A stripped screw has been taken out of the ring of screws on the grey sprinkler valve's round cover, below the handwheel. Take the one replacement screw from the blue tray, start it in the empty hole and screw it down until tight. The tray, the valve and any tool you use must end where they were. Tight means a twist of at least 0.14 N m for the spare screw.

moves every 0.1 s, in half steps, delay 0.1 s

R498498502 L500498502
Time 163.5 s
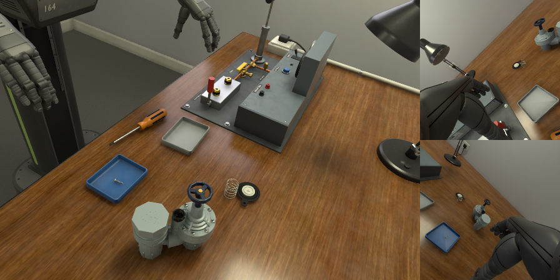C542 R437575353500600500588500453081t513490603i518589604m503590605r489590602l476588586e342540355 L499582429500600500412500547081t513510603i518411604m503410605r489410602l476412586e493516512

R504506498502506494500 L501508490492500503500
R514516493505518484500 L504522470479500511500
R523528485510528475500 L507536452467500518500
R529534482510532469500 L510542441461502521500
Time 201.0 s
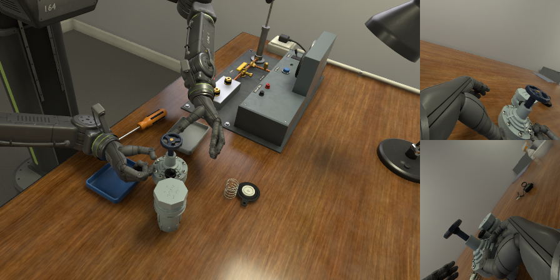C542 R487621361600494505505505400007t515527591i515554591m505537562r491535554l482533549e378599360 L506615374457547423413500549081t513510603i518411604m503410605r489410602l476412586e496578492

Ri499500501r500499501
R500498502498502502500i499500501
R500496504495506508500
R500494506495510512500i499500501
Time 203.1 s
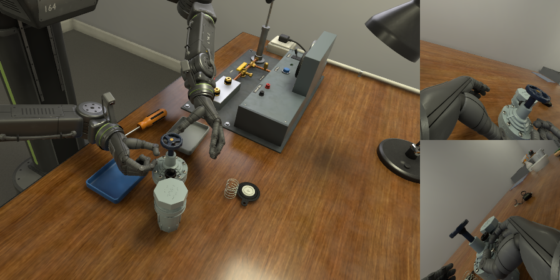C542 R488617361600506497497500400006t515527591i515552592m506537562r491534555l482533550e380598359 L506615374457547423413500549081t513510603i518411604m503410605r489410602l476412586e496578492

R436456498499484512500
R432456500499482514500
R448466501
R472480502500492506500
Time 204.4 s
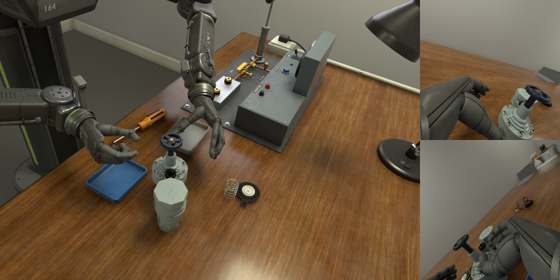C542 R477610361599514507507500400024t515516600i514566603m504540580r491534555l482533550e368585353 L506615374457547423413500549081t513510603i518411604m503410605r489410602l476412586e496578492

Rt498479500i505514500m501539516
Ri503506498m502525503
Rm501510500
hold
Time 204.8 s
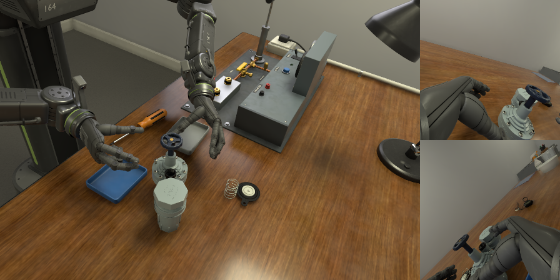C542 R477610361599514507507500400081t513491604i520586605m505586605r491534555l482533550e368585353 L506615374457547423413500549081t513510603i518411604m503410605r489410602l476412586e496578492

Rt500499500
R498498502t500505501i500499500m500499500
R492492499498488498500t500512501i500494500m500493500
R484484495498472496500t500513501i500490500m500488500
R474482494500458496500m500489500
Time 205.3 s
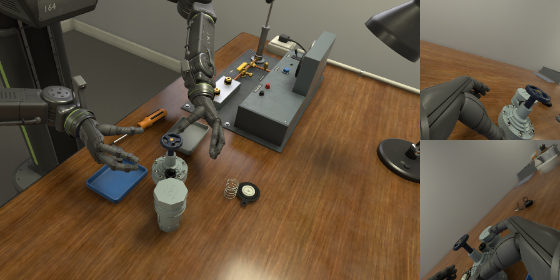C542 R477610361599514508508500400080t512493604i520584606m505588605r491534555l482533550e367585352 L506615374457547423413500549081t513510603i518411604m503410605r489410602l476412586e496578492

R468484498502452500500i500492499m500489500
R466492504503450508500t500504499i500491500m500488500
R467498508503450514500t500508500i500496500m500495500
R471504512501452518500t500504500i500496500m500495500
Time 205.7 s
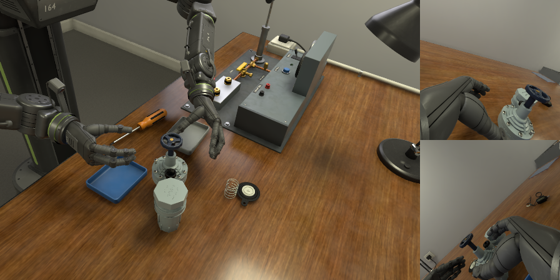C542 R472607361594513532532500405057t513504605i520572605m505573606r491534555l482533550e358575351 L506615374457547423413500549081t513510603i518411604m503410605r489410602l476412586e496578492

R473508514501454522500t500503500i500498500m500497500
R477512515498456526500t500502500
R481514515496458530500
R487514513494466530500t500499500
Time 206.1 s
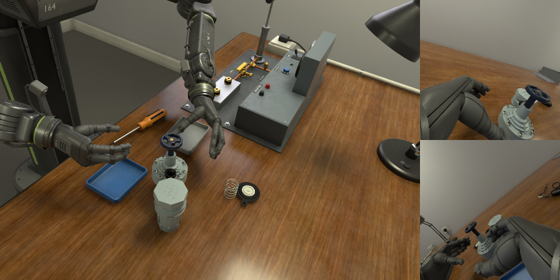C542 R468609364581522555555506417047t513509605i520568606m505568606r491534555l482533550e353568350 L506615374457547423413500549081t513510603i518411604m503410605r489410602l476412586e496578492

R491512513494472526500t500500499
R495510512495478522500t500505499i500497499m500497499r500500499
R497508512495480520500t500502500i501500500m501500500r500499500
R501504512493484518500m500501500e527462488 Le500500496
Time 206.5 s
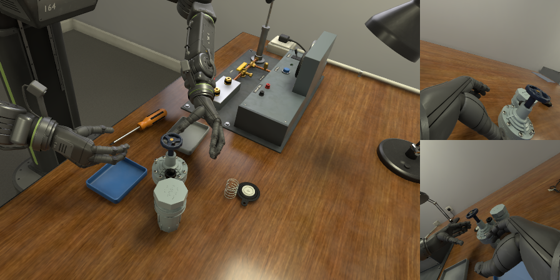C542 R466612366566535567567513427045t513510604i520567605m505567605r491534555l482533550e353565350 L506615374457547423413500549081t513510603i518411604m503410605r489410602l476412586e496578492

R501502510493486516500i500502500r500500501e531454484
R501500508491490515500m500501500
R500500504491490515500
R498500502491490515500
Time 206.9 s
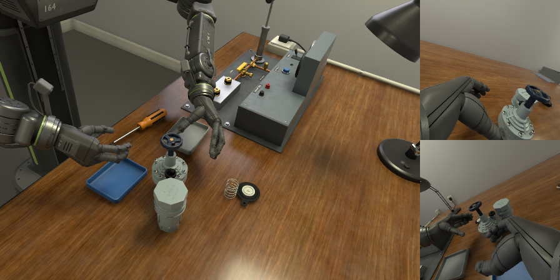C542 R466613368557542571572517433044t512511605i520568605m505568605r491534556l482533550e357559348 L506615374457547423413500549081t513510603i518411604m503410605r489410602l476412586e496578492

R498500504491490515500
R500498504489490515500e529458492
R499496508489492515500
R501496508489492515500
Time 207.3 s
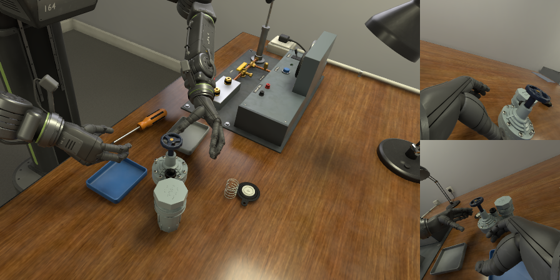C542 R465613368549550572574520436044t512511605i520568605m505568605r491534556l482533550e362551347 L506615374457547423413500549081t513510603i518411604m503410605r489410602l476412586e496578492

R501494510489494517500e514486497
R503492516487494519500e514494499
R504488530482492527500e516490497
R509484549478490535500e538488496
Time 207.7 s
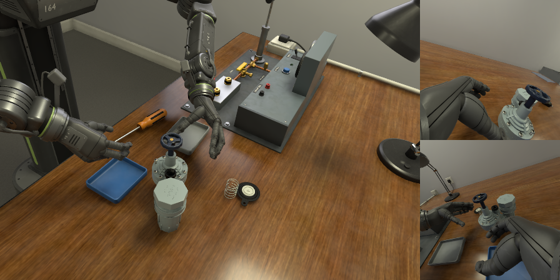C542 R465613369541558571575523438044t512511605i520568605m505568605r491534556l482533550e364548347 L506615374457547423413500549081t513510603i518411604m503410605r489410602l476412586e496578492

R513484575475488540500e559482494
R516490593473488540500e582482495
R521498608471486540500e610476499
R525508616469486538500e638468509
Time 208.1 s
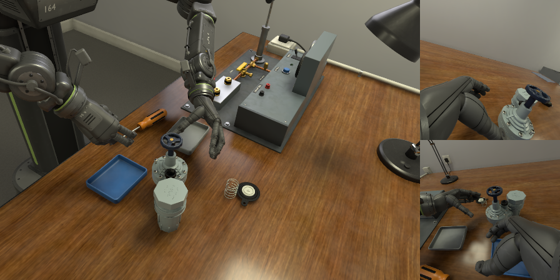C542 R467612379523573564573531439044t512511605i520568605m505568605r491534556l482533550e371546346 L506615374457547423413500549081t513510603i518411604m503410605r489410602l476412586e496578492

R529518616466484534500e661462524
R529524614464484530500e670462541
R531528608460484525500e669466555
R529530604457484519500e666474571
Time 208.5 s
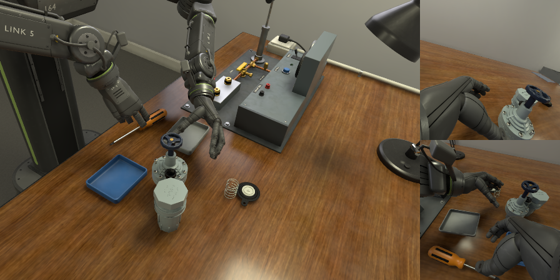C542 R470614396502586551572534439044t512511605i520568605m505568605r491534556l482533550e394540348 L506615374457547423413500549081t513510603i518411604m503410605r489410602l476412586e496578492

R530532600455482513500e659482586
R530530598453482507500
R528530596452482503500
R523526584458484499500
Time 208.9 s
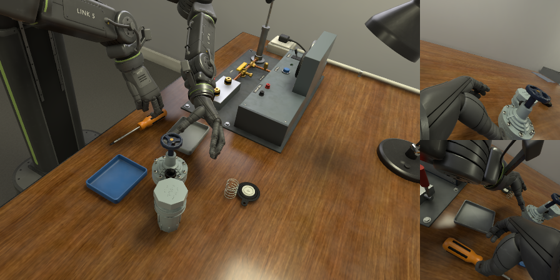C542 R475620412490596528575526439044t512511605i520568605m505568605r491534556l482533550e420536361 L506615374457547423413500549081t513510603i518411604m503410605r489410602l476412586e496578492

R514516557472488498500
R506508530486494497500
hold
R498500502
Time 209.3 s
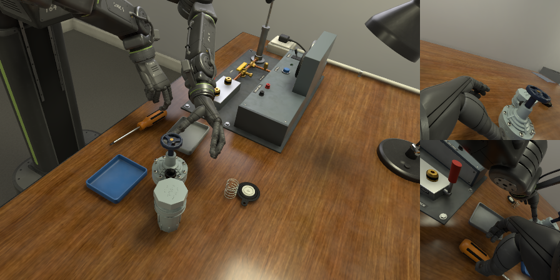C542 R478623422489599509579514440044t512511605i520568605m505568605r491534556l482533550e435537374 L506615375457547423413500549081t513510603i518411604m503410605r489410602l476412586e496578492

hold
hold
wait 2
R498500498
hold
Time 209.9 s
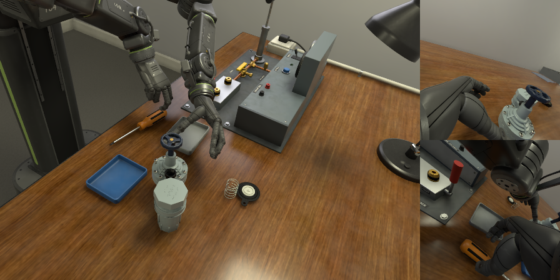C542 R478624422489599508579514441044t512511605i520568605m505568605r491534556l482533550e435537375 L506615375457547423413500549081t513510603i518411604m503410605r489410602l476412586e496578492

hold
hold
R498522500
R496544500e512528505
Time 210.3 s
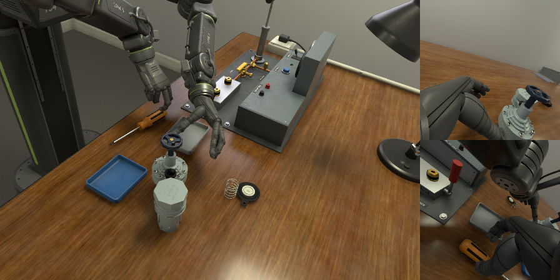C542 R478624421489599508579514441044t512511605i520568605m505568605r491534556l482533550e435537374 L506615375457547423413500549081t513510603i518411604m503410605r489410602l476412586e496578492

R496558498e514538505
R496558498500498500500e514538507
R496550500
R496542500
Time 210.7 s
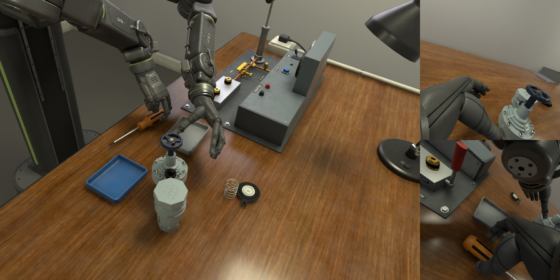C542 R478633421489599508579514441044t512511605i520568605m505568605r491534556l482533550e437542375 L506615375457547423413500549081t513510603i518411604m503410605r489410602l476412586e496578492

R496532500
R498526500
hold
hold
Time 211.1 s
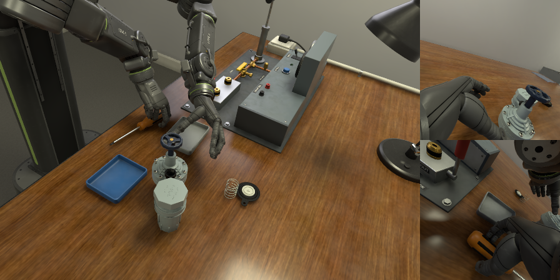C542 R478638421489599508580514441044t512511605i520568605m505567605r491534556l482533550e438546375 L506615375457547423413500549081t513510603i518411604m503410605r489410602l476412586e496578492

R498506502
hold
Rt500503500i500497501m500498501
Rt500505500i500495501m500496501
Rt500505500
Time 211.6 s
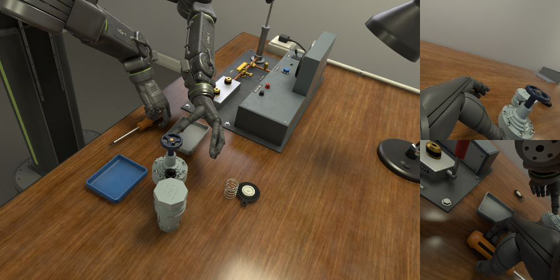C542 R478638421490599508580513441042t513512605i519567605m505566605r491534556l482533550e438547376 L506615375457547423413500549081t513510603i518411604m503410605r489410602l476412586e496578492

Rt500505500i500495500m500495500
Rt500505500i501494500m500494500
Rt500505500m500494500
Rt500505500i500495500m500494500
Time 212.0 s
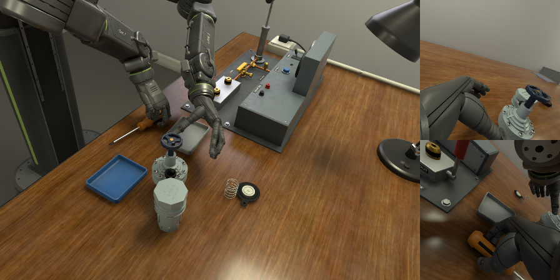C542 R478638421490599508580513441032t513518605i520563605m505560606r491534556l482533550e438547376 L506615375457547423413500549081t513510603i518411604m503410605r489410602l476412586e496578492

Rt500502500i500494500m500499500
Rt500500499
Ri500494500
Rt500502500i500499500m500499500
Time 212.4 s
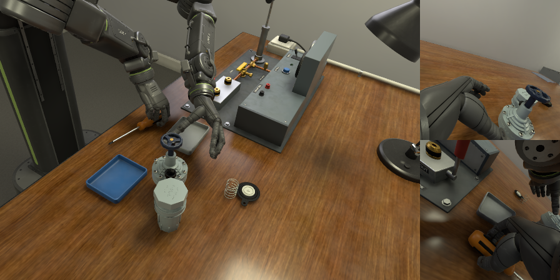C542 R478638421490599508580513441028t513518605i520559606m505558606r491534556l482533550e438547376 L506615375457547423413500549081t513510603i518411604m503410605r489410602l476412586e496578492

Rt501512498i499496499m500495498r500500499
Rt502521495i499492498m500491497r500500497l501500498
Rt502526491i498488496m500488495
Rt502524492
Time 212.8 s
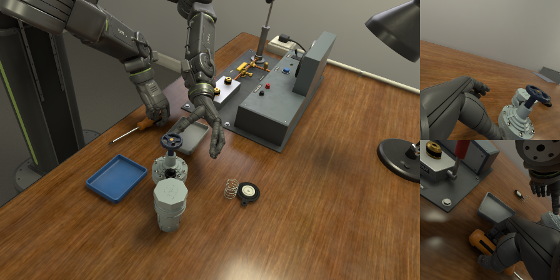C542 R478638421490599508580513441024t513522604i520558605m505558605r491534554l482533549e438547376 L506615375457547423413500549081t513510603i518411604m503410605r489410602l476412586e496578492

Ri499487497m499487495r500500498l501500498
Rt502521493r500500498
Rr500500498l500500498
Rr500500498l500500498
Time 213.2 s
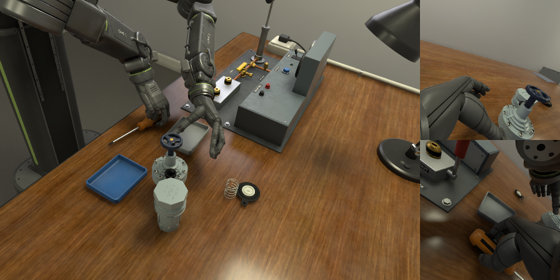C542 R478638421490599508580513441022t513523604i520557605m505557605r492534552l483533547e438547376 L506615375457547423413500549081t513510603i518411604m503410605r489410602l476412586e496578492

hold
Rr500500498l500501498
Lt500501500i500499500
Lt500506498i500493497m500496498r500498499
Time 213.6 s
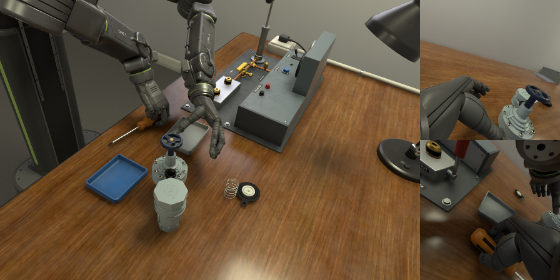C542 R478638421490599508580513441019t513525604i520556605m505555605r492533550l482533544e438547376 L506615375457547423413500549081t513510603i518411604m503410605r489410602l476412586e496578492

Rt501520493i498489497m500488496r500501498l500501499 Lt499513493i500486492m500490494r500493496l500496497
Lt500518488i500481487m500484490r500489493l499492495
Lt499515488i500484487m500484488r500482488l498486488
Lt499509492i500491491r500486490l498485486
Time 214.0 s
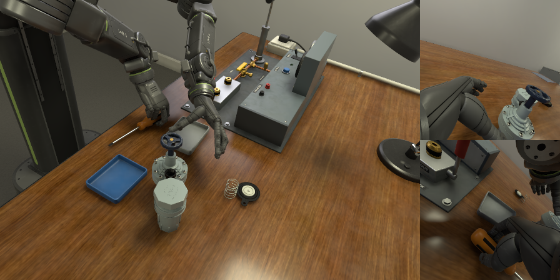C542 R478638421490599508580513441018t513525604i520555605m505555605r492534548l482535543e438547376 L506615375457547423413500549081t512525595i518396597m503399598r489402597l476409584e496578492

Lm500493494r500491493
Lt501502498r500496496
Lm500498499l499497497
R496496500 Lt501495504i500505504m500506505r500505504l501505505
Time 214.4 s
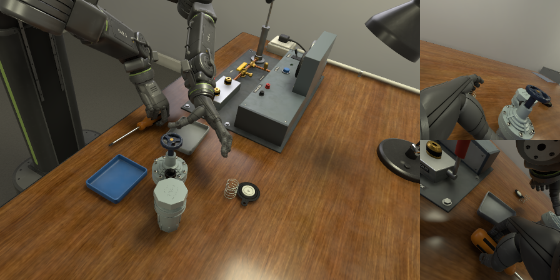C542 R478638421490599508580513441018t513525604i520555605m506555605r492534548l482535543e438547376 L506615375457547423413500549081t512531589i518390590m503390591r489390588l475396571e496578492

R496488500 Lt500490508i500510508m500511509r500510508l501504505
R494474498 Lt500494506i500501500m500501500r500505504l501503504
R491460491 Lt500494504i500503501m500500499r500504503l501502502
R481450483502502500500e473460476 Lt500502498i500503502m500503502r500503502l501503503
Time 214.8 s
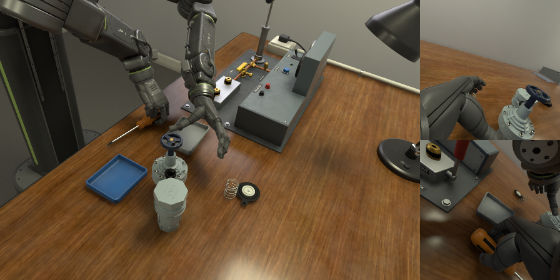C542 R477636421489599508580514441018t513525604i520555605m506555605r492534548l482535543e437546375 L506615374457547423413500549081t512524596i518396594m503395595r489397594l475399575e496578492

R472444474506502502500e460454465 Lt500501499i500502503m500504504l501503503
R466442466512506503500e443454450 Lt500499500i500501502
R461442457522510505500e422462435 Li500503502m500503502
R457442449530516504500m499488495r500501499e401470423 Lt500498502l500501501
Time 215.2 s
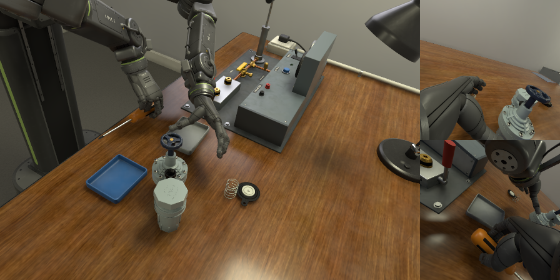C542 R473628416489599512578517440018t513525604i520555605m506555605r492534548l482535543e432540370 L506615375457547423413500549081t513523595i518398596m503398598r489400596l476402578e496578492

R458442441538518502500e379478418 Li500503502
R462438431540522495500e357498415 L490504495496498502500t500499501
R469434422537524488500e343516420 L477512486490492505500m500501500
R482430413531526480500 L465522478483488509500t500491503i500506502m500504501
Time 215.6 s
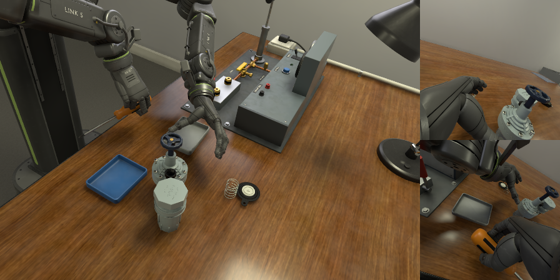C542 R467618407491594533572529437018t513525604i519555605m505555605r492535547l482535543e414536357 L505615374457546422413500548081t513521597i518401598m503400599r489400596l476403579e495579492

R492428405524528473500 L460528473479486509500t500499500i501500500m500500501
R508428404516530467500 L462528473479486509500t500501500i500499499m500499500
R518428407510530465500 L466526474483488509500t500504499i500497499
R526428413506530462500 L472522474488490507500
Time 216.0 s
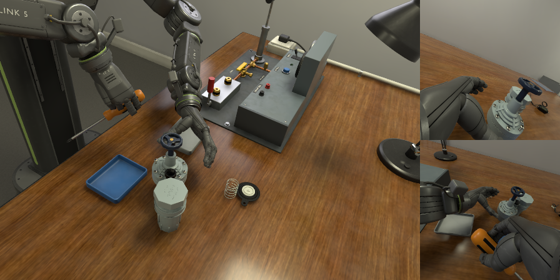C542 R467607392511588546566528430018t512525604i519555605m505555605r492535547l482535543e389539348 L499619369461536415409501542081t513519598i518402598m503401600r489400596l476403579e487594490

R529428420505528460500 L478516475
R529430430505524456500 L480512475
R526428440505520454500 L484510475
R521432451505516452500 L486508473498500500500
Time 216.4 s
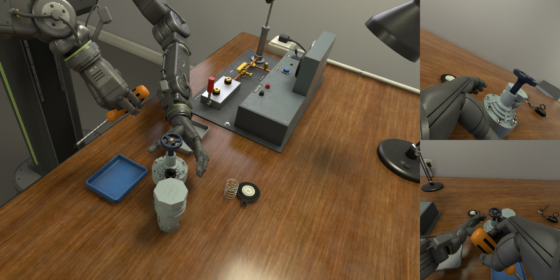C542 R473595379537581545560517422018t512525604i519555605m505555605r492535547l482535543e376542346 L496622364463531413408500539081t513521598i518401598m503400599r489400596l476403579e480601486

R519434459507516452500 L486508473
R516440469507514452500 L488508473e480496465
R516444475509514452500 L488508473e480492465
R515450481511514453500 L489506479e486492471
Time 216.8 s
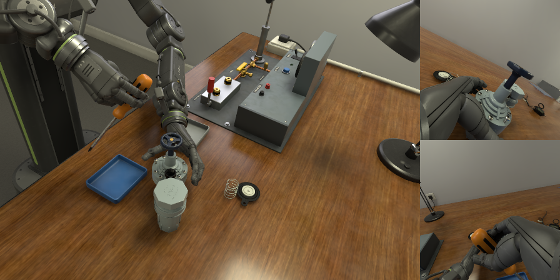C542 R477584372560567544556504417018t512525604i519555605m505555605r492535547l482535543e367546346 L494624360462531413408500540081t513521598i518401598m503400599r489400596l476403579e476602481

R515456483513514455500 Le489494481
R515462485515514455500 Lt500495503i500505503m500505503r500504503l500505504
R515468485517512455500
R511474487519512457500 Li500505503m500505503r500505503
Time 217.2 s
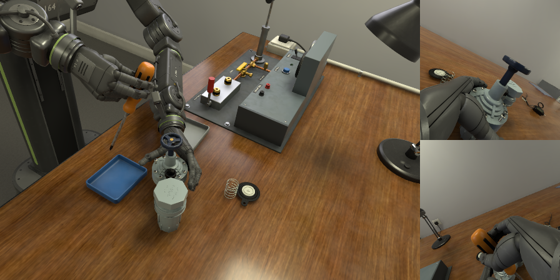C542 R480577369578546543549497413018t512525604i519555605m505555605r492535547l482535543e364550346 L493624357462531413408500539081t512519599i518403600m503402601r489401597l476405581e474601478

R507480490519510461500 Li500505503m500505503r500506503l500504503
R504486494518508467500e498544500 Lt500495503i500504503m500504503r500505503l500505504e500498500
R504490494516506471500e496562504 Lt500492503i500505502m500505502r500505503l500506504
R505496492514506475500e495586508 L498498502i500500499m500505502r500505502
